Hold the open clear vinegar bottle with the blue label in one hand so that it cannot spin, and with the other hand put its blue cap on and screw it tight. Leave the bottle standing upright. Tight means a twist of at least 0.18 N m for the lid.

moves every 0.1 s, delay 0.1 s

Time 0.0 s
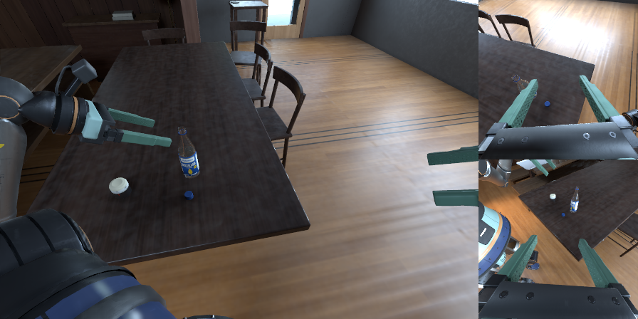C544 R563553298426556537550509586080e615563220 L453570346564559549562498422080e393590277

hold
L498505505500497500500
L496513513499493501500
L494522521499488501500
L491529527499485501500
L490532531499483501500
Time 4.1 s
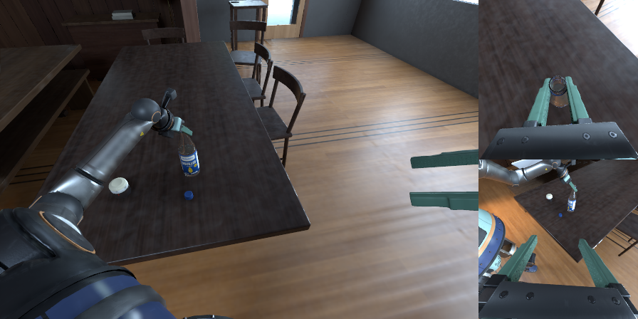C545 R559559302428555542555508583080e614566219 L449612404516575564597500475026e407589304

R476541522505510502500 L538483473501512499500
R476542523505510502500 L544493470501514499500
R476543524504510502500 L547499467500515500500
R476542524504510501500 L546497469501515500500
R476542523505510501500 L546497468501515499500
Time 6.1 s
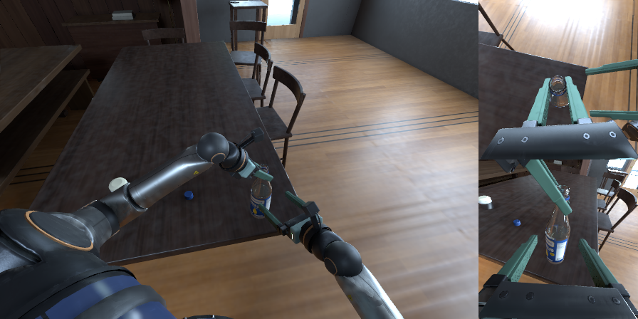C544 R521624340457534584589500545080e573610223 L517617356557574535553500415026e423599307

hold
hold
L499497499
hold
hold
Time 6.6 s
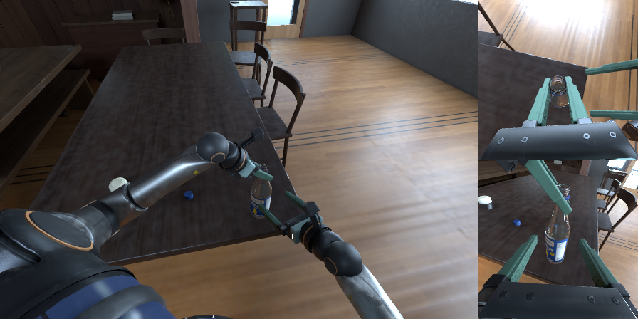C544 R521624340457534584589500545080e573610223 L516617356557574535553500415026e423599307

hold
L500499500500500500527
hold
hold
hold
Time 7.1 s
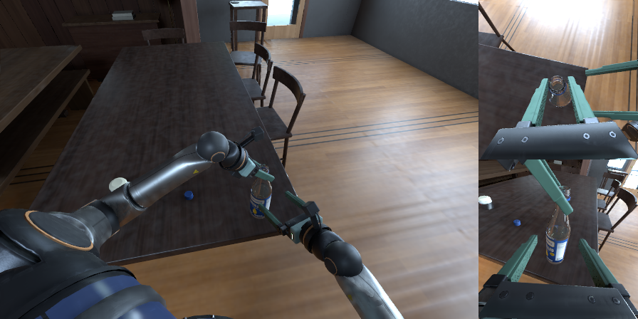C544 R521624340457534584589500545080e574610223 L517616357557574535553500415046e423599307

hold
hold
L494498496
L484493491e486497493
L470492488497497501500
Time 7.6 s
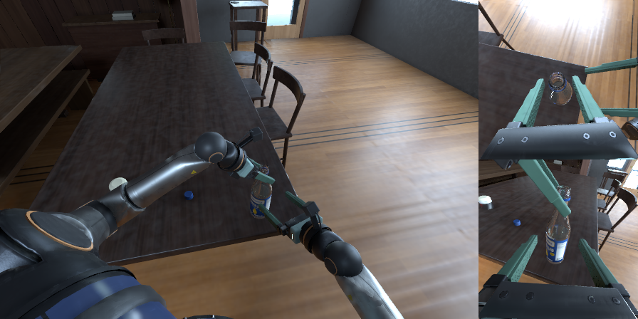C544 R521624340457534584589500545080e573610223 L513615355557574535553500415053e420598305

L457498489491492502500
L452509498486487503500
L453522508481483505500
L454531515479479507500
L455534517480477508500
